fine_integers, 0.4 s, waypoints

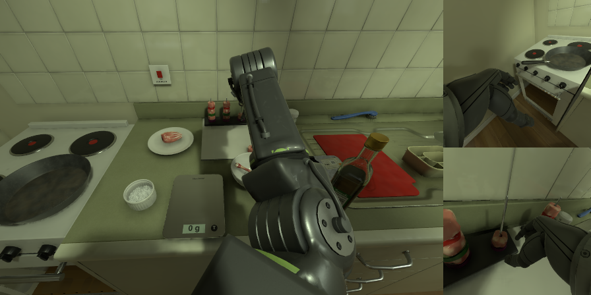R 402 -784 54, 40 -9 -91, -23 -97 0, 24, tips 13 14 105, 12 63 105, 5 38 53, -9 35 48, -18 35 43. L 459 293 211, 9 -46 -88, -98 -18 0, 72, tips 13 3 104, 18 -82 105, 4 -82 105, -11 -82 102, -23 -83 89. Base. Head -58 40. Camera 98 -74 497, 41 -65 -64, -85 -53 0
40207,-78388,5374,30066,-3582,6413,2430,1287,1351,10469,1208,6300,10548,533,3781,5315,-882,3543,4756,-1842,3476,4310,45894,29293,21124,21359,-17812,5367,7238,1273,298,10422,1801,-8195,10487,358,-8204,10515,-1094,-8206,10202,-2318,-8253,8865,0,0,0,-10106,6964

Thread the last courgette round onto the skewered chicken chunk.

26727,-67699,5905,30085,-3617,6370,3556,1291,586,10466,1259,7166,10545,533,3646,6182,-869,3409,5360,-1810,3242,4962,45882,29396,21112,21347,-17798,5389,7237,1271,297,10420,1805,-8182,10489,364,-8258,10519,-1090,-8209,10198,-2310,-8266,8862,-6,-2,2,-10092,6971
